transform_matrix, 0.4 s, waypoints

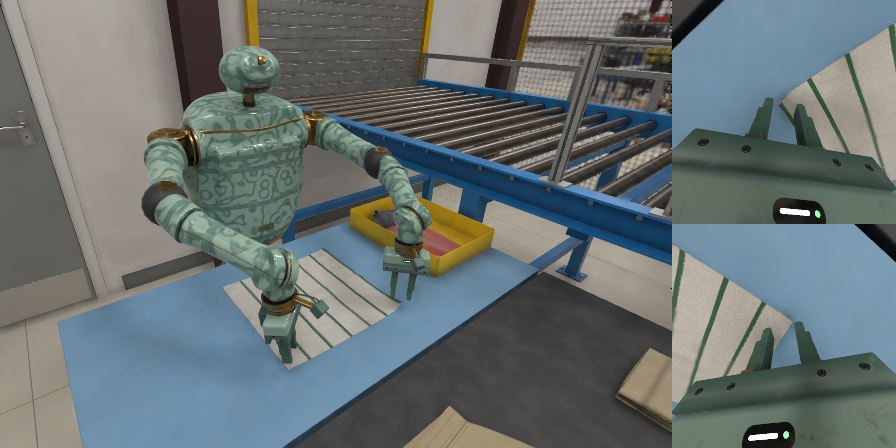R 655 -223 47, 5 9 -99, 70 -72 -3, 30. L 662 112 45, 5 -9 -99, -72 -70 3, 30. Base. Camera 1167 -523 655, -69 56 -46, 62 78 3
right matrix: 0.716 0.696 0.052 0.655 0.691 -0.717 0.087 -0.223 0.098 -0.027 -0.995 0.047; gripper: 0.030
left matrix: 0.697 -0.715 0.051 0.662 -0.710 -0.698 -0.090 0.112 0.100 0.027 -0.995 0.045; gripper: 0.030
base: 0.000 0.000 0.000

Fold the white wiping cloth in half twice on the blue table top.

right matrix: 0.710 0.703 0.050 0.663 0.698 -0.711 0.088 -0.224 0.097 -0.028 -0.995 0.007
left matrix: 0.697 -0.715 0.051 0.665 -0.709 -0.698 -0.098 0.110 0.106 0.032 -0.994 0.008
